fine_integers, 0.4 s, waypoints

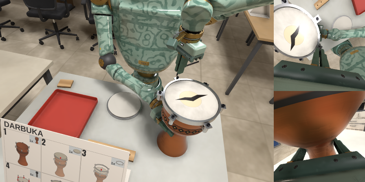R 482 224 129, 63 77 -11, 77 -64 0, 82. L 397 167 359, -1 0 -100, -73 -69 1, 4. Base. Camera 894 113 732, -68 -13 -72, -24 97 5
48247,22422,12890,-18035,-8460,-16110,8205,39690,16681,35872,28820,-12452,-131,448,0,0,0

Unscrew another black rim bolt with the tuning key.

48255,22418,12932,-18005,-8475,-16107,7201,46548,12929,35644,27691,-14866,-121,48,17,-8,2
